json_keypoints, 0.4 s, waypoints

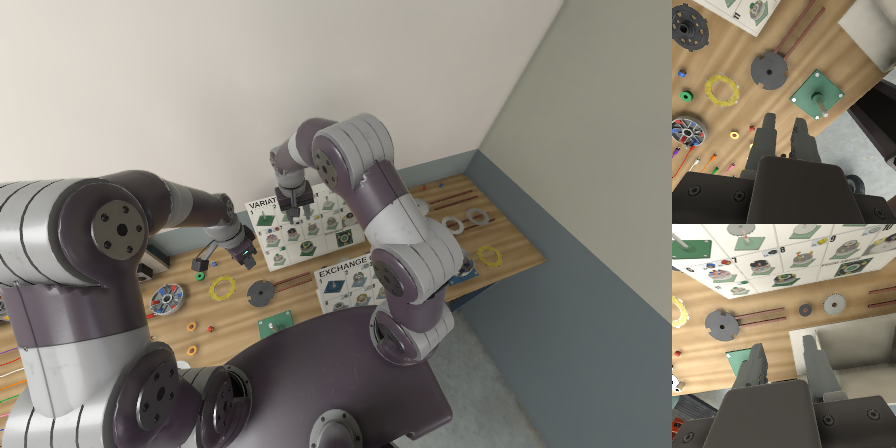R 460 -67 1166, -1 1 -100, 0 -100 -1, 40. L 367 106 1159, -1 0 -100, -88 -48 1, 19. Base. Camera 10 -25 1755, 54 -20 -82, -34 -94 0
{"right": {"points": [460.9, -68.1, 1285.8, 460.3, -37.3, 1166.0, 460.2, -97.2, 1165.6]}, "left": {"points": [367.9, 105.2, 1278.6, 349.5, 96.3, 1158.8, 383.9, 115.1, 1158.5]}, "base": [0.0, 0.0, 0.000]}

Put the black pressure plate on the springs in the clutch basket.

{"right": {"points": [461.5, -66.5, 1285.7, 460.8, -35.7, 1165.9, 460.7, -95.7, 1165.5]}, "left": {"points": [368.5, 106.7, 1278.3, 350.1, 97.8, 1158.5, 384.4, 116.6, 1158.2]}, "base": [37.7, 98.0, 0.000]}
